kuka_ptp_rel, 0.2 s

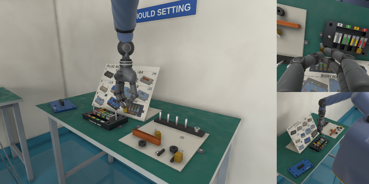R joints 100 37 -113 108 -71 3 44, 721 -186 883, -1 1 -100, -43 90 2, 0, tips 0 -9 175, 15 12 179, -15 4 175. Torso joints 710. Base. Camera 378 -854 1136, 51 82 -26, 85 -53 -1

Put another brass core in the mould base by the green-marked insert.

PTP_REL {A1 -0.82, A2 -2.59, A3 1.66, A4 2.28, A5 -0.37, A6 -0.72, A7 13.18}
